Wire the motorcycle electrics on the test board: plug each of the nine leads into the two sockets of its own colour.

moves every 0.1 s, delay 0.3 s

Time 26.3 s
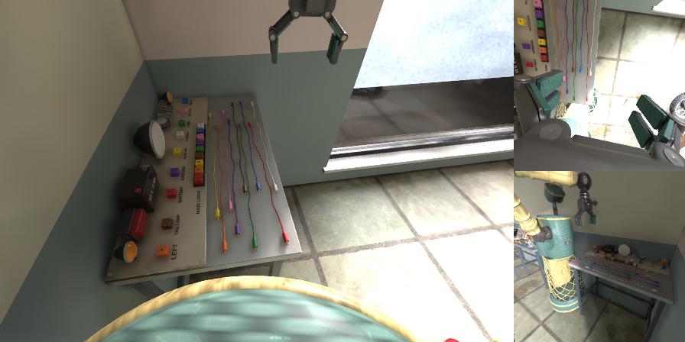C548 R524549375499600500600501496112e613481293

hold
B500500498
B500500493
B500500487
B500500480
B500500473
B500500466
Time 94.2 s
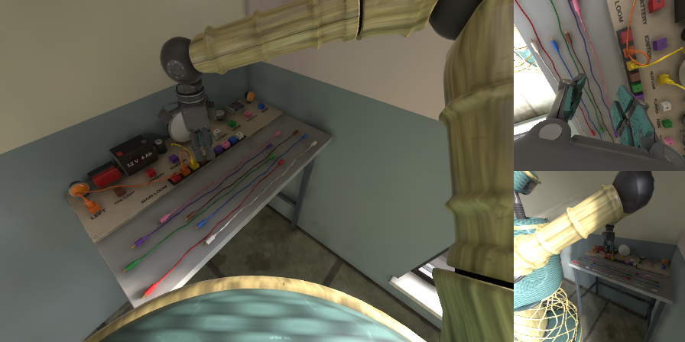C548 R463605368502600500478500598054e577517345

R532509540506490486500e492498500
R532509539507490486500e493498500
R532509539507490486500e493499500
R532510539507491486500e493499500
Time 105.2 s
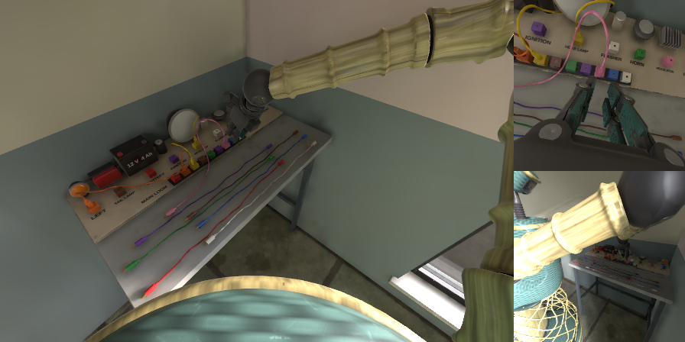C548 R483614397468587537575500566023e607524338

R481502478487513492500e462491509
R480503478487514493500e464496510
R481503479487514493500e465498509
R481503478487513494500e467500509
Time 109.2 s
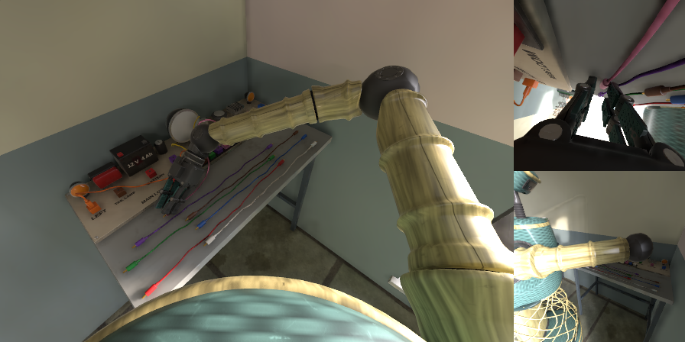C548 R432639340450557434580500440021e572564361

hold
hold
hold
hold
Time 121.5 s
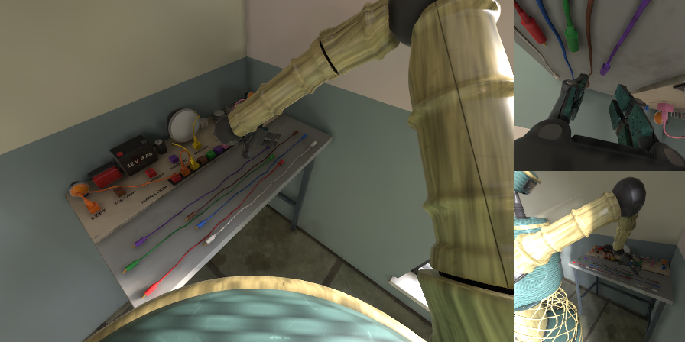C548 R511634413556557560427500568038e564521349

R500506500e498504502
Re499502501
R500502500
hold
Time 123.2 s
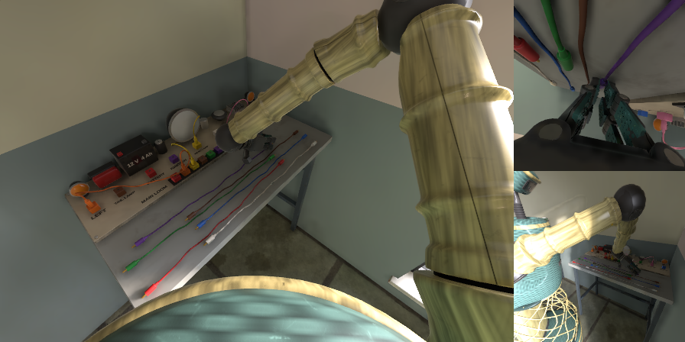C548 R511639413556557560427500568011e563524350

R496469503495510510500e518490493
R494465504495511512500e519490492
R492463505495512513500e518492493
R492462505495513513500e517493494
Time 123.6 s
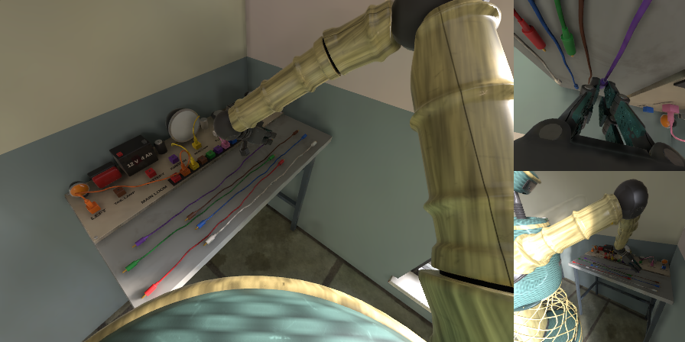C548 R511632414556564553433497575011e566522349

R491464504496513514500e515495495
R491467503496513514500e514496495
R490470502496512514500e512498496
R487479499497512514500e510502499
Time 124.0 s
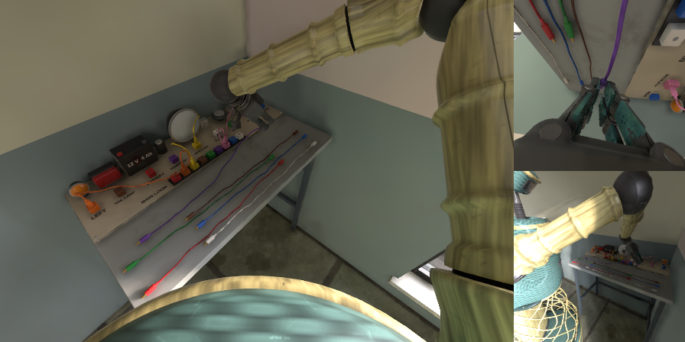C548 R507615415550578537450491586011e574519346

R484489496497513514500e508505501
R483496493498513514500e507507502
R482498492498512514500e509508502
R482499491498512515500e510508502
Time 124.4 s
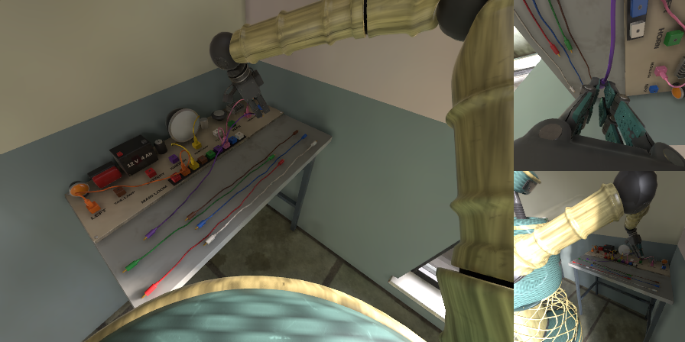C548 R502604416538589524470487594011e580518344

R481499491499512515500e511508502
R481500491499512515500e512508501
R481500491500512515500e513508501
R482500490500512515500
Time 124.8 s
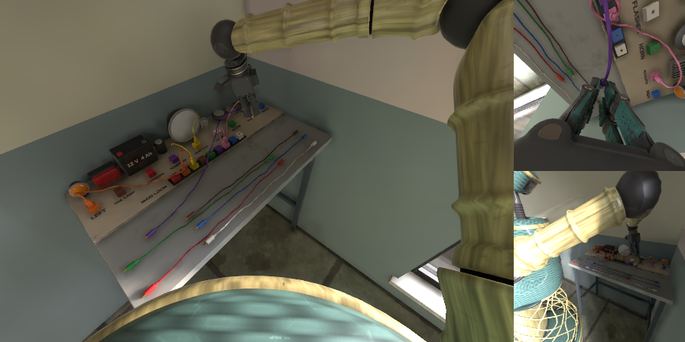C548 R495603413524596517489485598011e583521345

R482500490500512515500
R482501489501512515500
R481501489501513515500
R481501489501513515500e514507498
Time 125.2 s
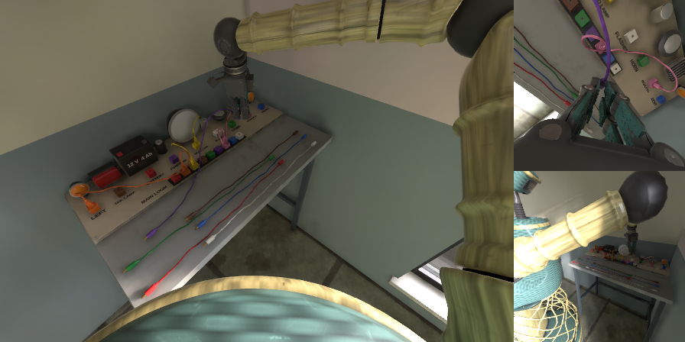C548 R486603408502599514513486598011e589524345

R482501489502512514500e514507498
R482502488503512514500e513504497
R482503489503512515500
R484509492503512514500
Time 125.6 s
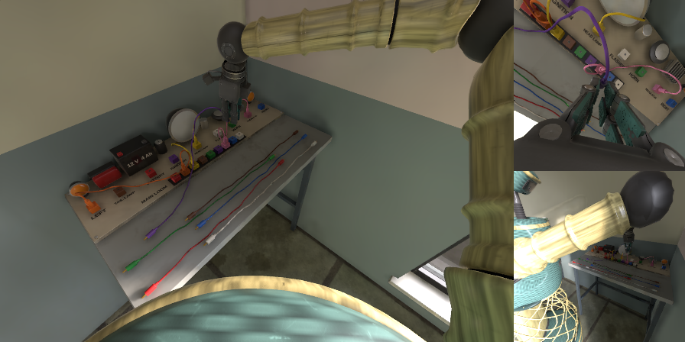C548 R478603404483597517535489593011e594526344

R487518495504512513500
R490528498504512513500e506511503
R493533501504511512500e506515505
R496530503503508510500e503514505
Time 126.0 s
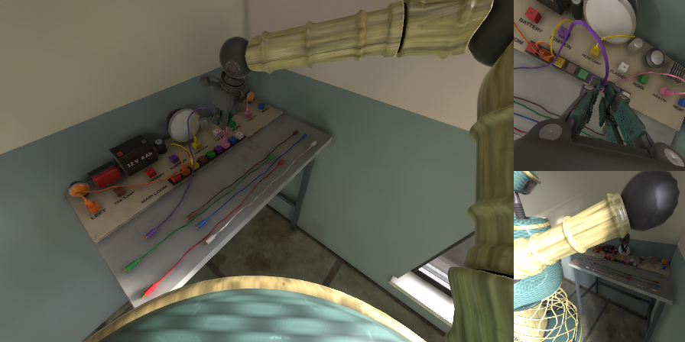C548 R470606400468591527554494584011e598527343

R497522502502505507500e502512504
R498512500501503503500e501507503
hold
hold
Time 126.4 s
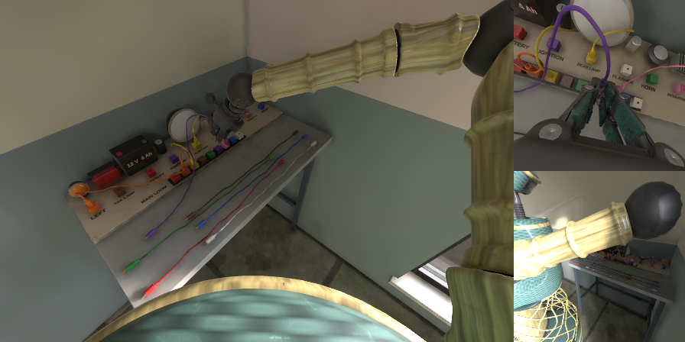C548 R467619400458583536566500576011e600532345

hold
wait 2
R500501501
hold
hold
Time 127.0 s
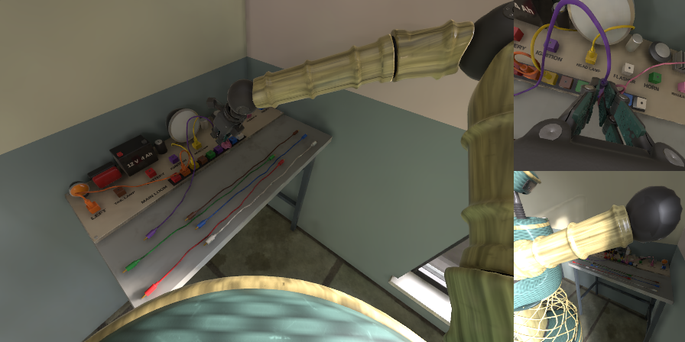C548 R467621400457582538567501574011e600534345

hold
R500508499501501501500
R499517498
R499521498500500501500
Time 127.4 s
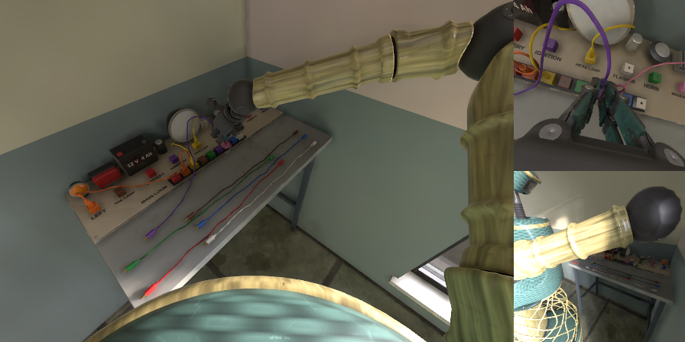C548 R467621400457582538567500574011e600534346

R499519499e500514505
R500514500e501511504
R501509501
R502504504
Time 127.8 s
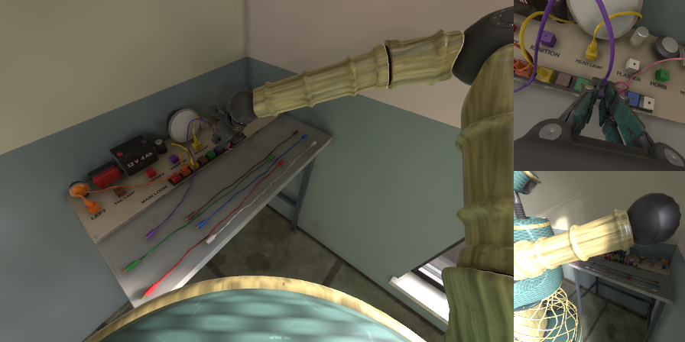C548 R467627400457581539567501574011e600536347

R504501508
R505500510
R505500511
hold
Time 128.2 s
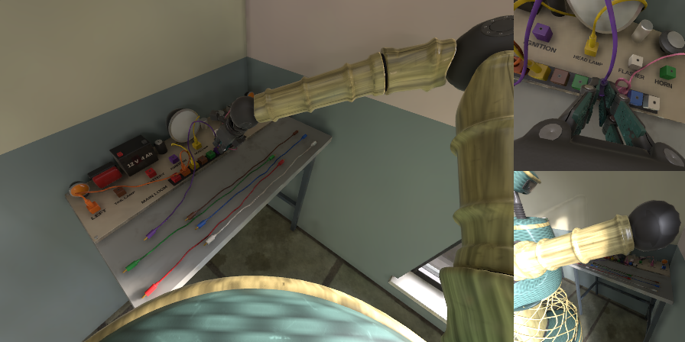C548 R467631401456581538567501574011e600540348

R501499501
R499498496
R496498491
R496499491
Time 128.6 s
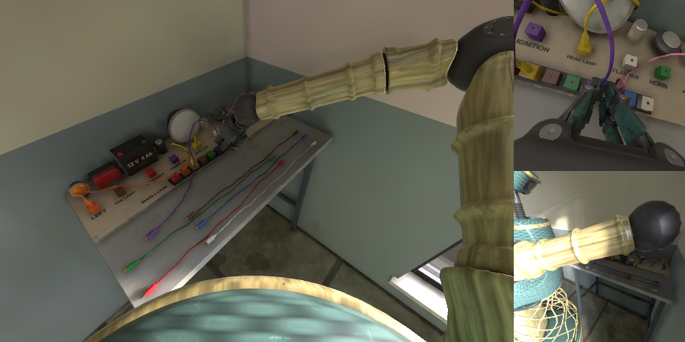C548 R469631404456581538567501574011e600540348

R497500494
R498502498
R499504499
R500506500
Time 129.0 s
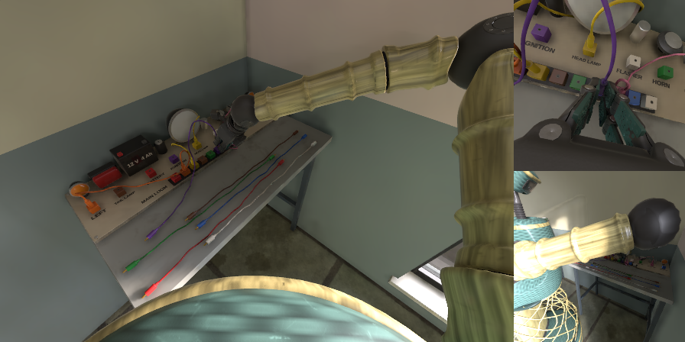C548 R468631401457581539567501574011e600539348

R500506500e501507502
R500505500
hold
hold
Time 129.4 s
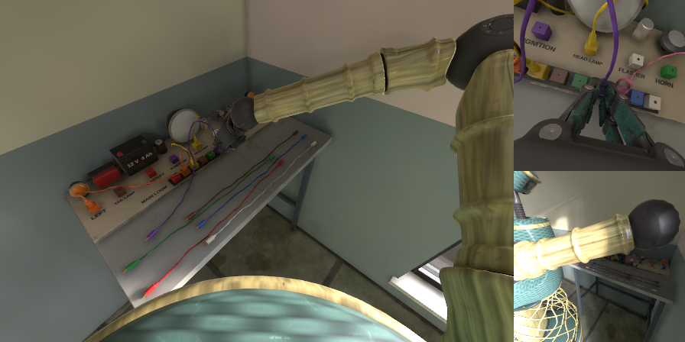C548 R467632401456581538567501574011e599539348

R500504500499500499500
R500508500
R500510500499500498500
R500510500
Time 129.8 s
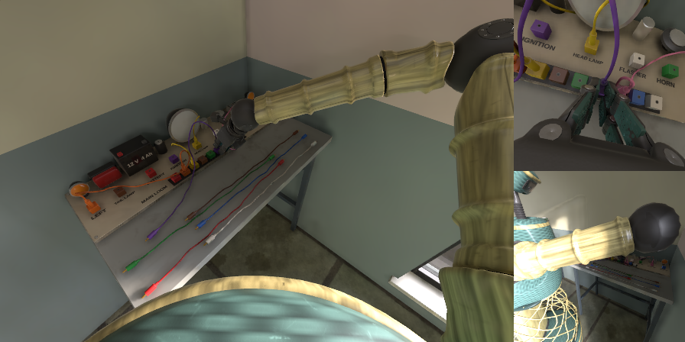C548 R467633401456581539567501574011e600541348

R500511500498500498500
hold
hold
R500512500
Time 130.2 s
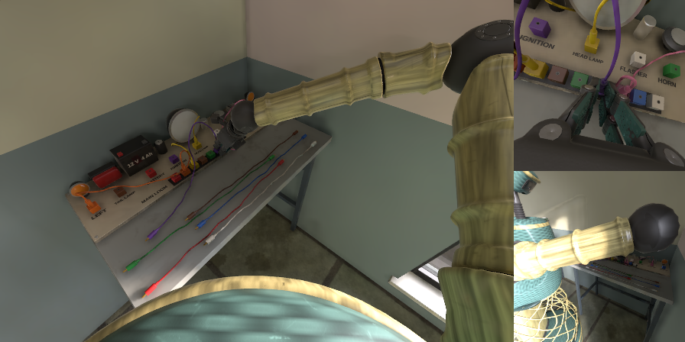C548 R467634401456581539567501574011e599541349

R500513500497500497500
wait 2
R500506500498500498500
R500501500499500500500
R500499500
R500499500500501500500
hold
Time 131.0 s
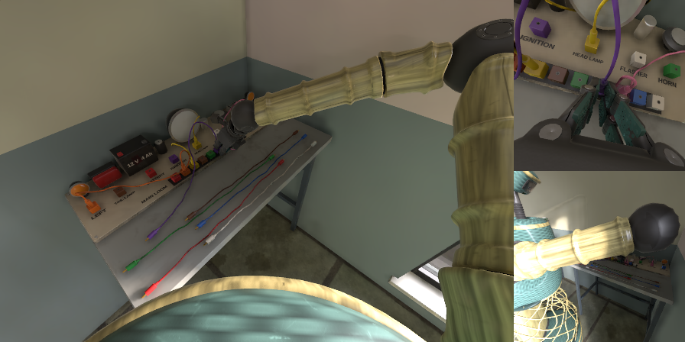C548 R467634401456581539567501574011e599541349

hold
R500499500500500500512
hold
hold
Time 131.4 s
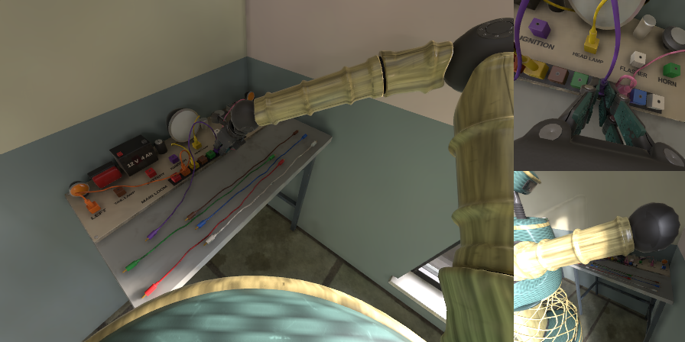C548 R467634400456581539568501574011e599541348

hold
R500499499
R504493496e506498497
R509484493500500499500e511490492
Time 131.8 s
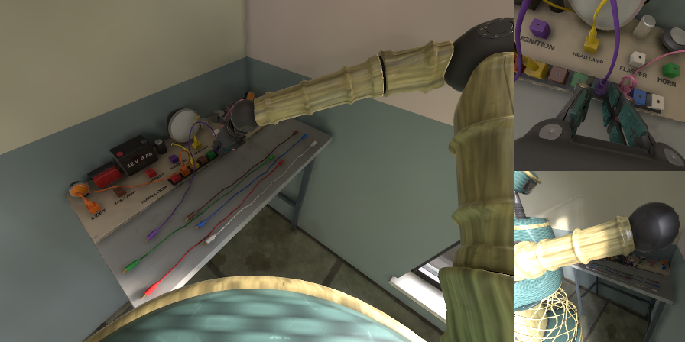C548 R467634400456581539568501574023e599540348

R514473488499502498500e512480487
R517464483497504496500e512472483
R519458480495507494500e509465480
R521454478492509492500e506462479
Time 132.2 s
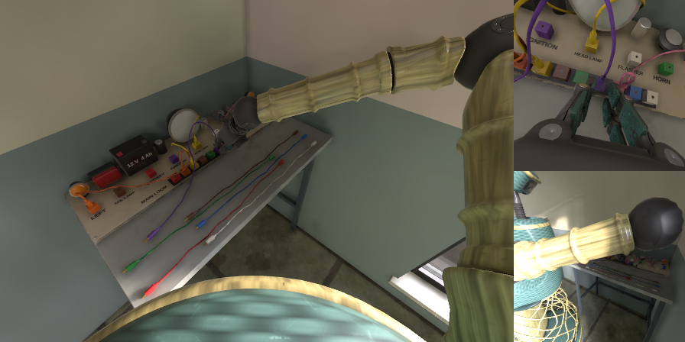C548 R470629398457582539568501573023e602538347

R521453478491511491500e504464479
R519455478490511491500e501467480
R513462477489512492500e495471484
R506470476488512492531e487474489
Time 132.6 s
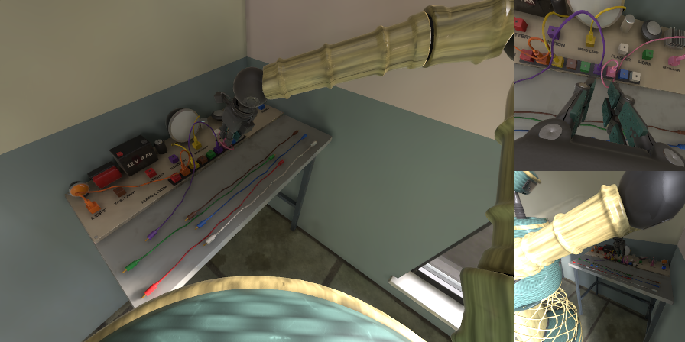C548 R479610389469588536576500565023e606524338

R494486475487512492500e474480499
R482500474487513492500e464487507
R476508475487513492500e459492512
R474510474486513493500e459497513
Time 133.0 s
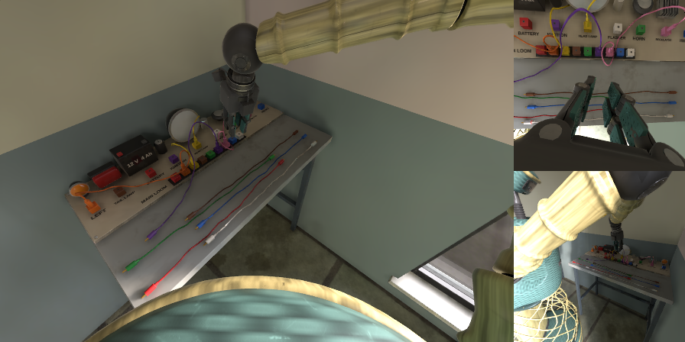C548 R484596380483595527585500553024e605511331

R474510474486513495500e462500513
R474511474486513496500e465504513
R474512475486513496500e468508513
R475512475486513497500e471511513
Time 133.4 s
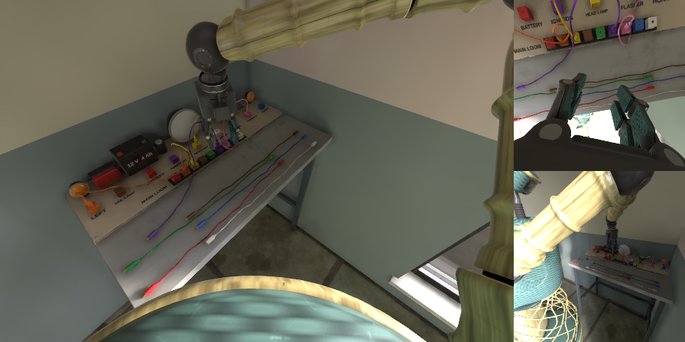C548 R473598368498600506594500533054e589507335

R475511476486513498500e476513513
R476511476485513499500e479516514
R476513476485513499500e482518513
R476513477486513500500e485520513
